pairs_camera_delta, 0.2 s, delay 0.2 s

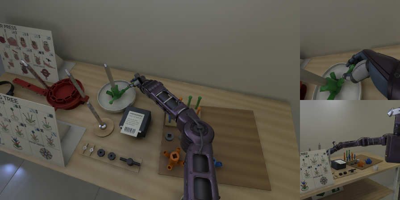R -93 -82 829, -80 15 58, 39 -59 70, 18, tips 13 23 105, 19 53 105, 5 55 105, -9 35 50, -19 34 46. Base. Camera 747, -5 -56 -83

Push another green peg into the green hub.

position x=+21 y=-14 z=-24 rotation rx=+1.2 ry=-1.6 rz=-0.2 grip=+7 thumb thumb_x=+0 thumb_y=-3 thumb_z=+0 index index_x=+0 index_y=+6 index_z=+0 middle middle_x=+0 middle_y=+4 middle_z=+0 ring ring_x=+0 ring_y=+0 ring_z=+4 little little_x=+0 little_y=+0 little_z=+3 | base forward=+0 left=+0 turn_left=+0.0
